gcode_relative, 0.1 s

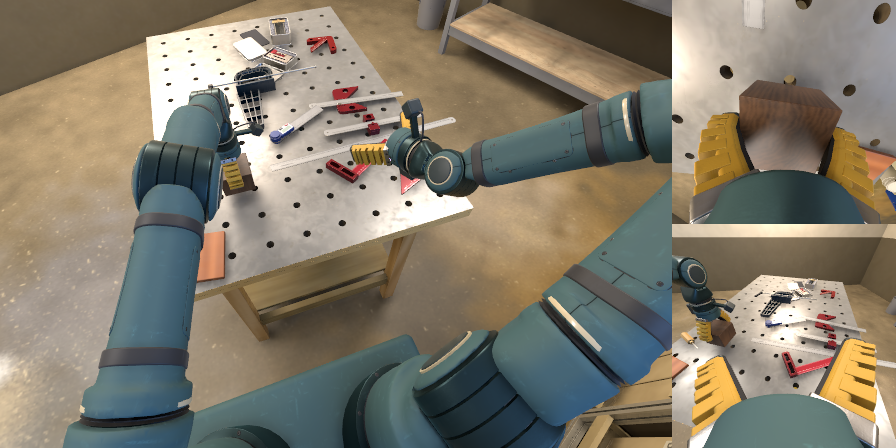R 534 -274 269, 93 23 -30, 29 -94 16, 87. L 719 31 83, 0 0 -100, -100 1 0, 75. Camera 76 -23 730, 52 -18 -84, -33 -94 0

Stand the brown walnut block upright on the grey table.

T1 G91 G1 X3.3 Y-7.5 Z-6.1 A-0.1 B1.4 C0.0 S47.0
T2 G91 G1 X-7.2 Y-8.6 Z0.1 A0.0 B0.0 C0.5 S60.8
